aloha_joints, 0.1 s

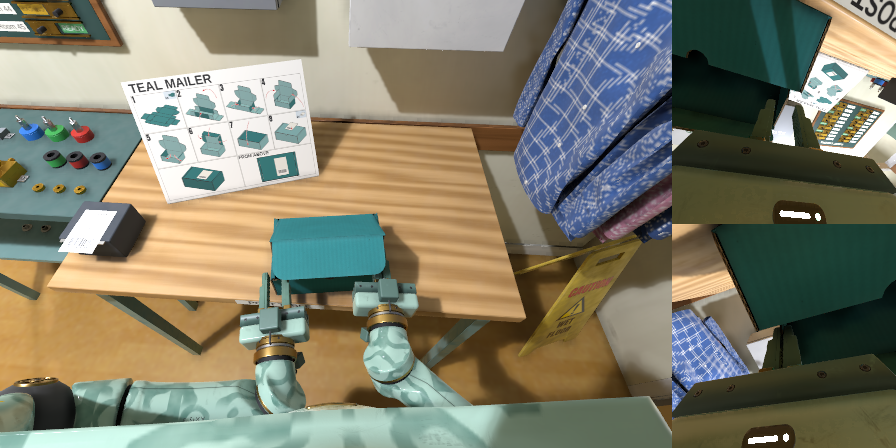R joints -7 12 -43 96 -78 -54 119, 416 -106 907, 100 -4 -7, 5 100 8, 2. L joints 25 26 -94 98 -31 -110 149, 374 99 908, 100 7 -5, -7 99 -9, 26. Torso joints 429. Base. Camera 110 -4 1455, 58 -3 -82, -5 -100 0
[0.431, 0.447, -1.649, 1.707, -0.535, -1.928, 2.599, 0.24, -0.118, 0.216, -0.748, 1.667, -1.369, -0.941, 2.084, 0.02, 0.429, 0.000, 0.000, 0.000]

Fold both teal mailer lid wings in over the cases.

[0.485, 0.608, -1.711, 1.873, -0.511, -1.883, 2.531, 0.56, -0.118, 0.215, -0.747, 1.665, -1.372, -0.944, 2.090, 0.00, 0.429, 0.000, 0.000, 0.000]
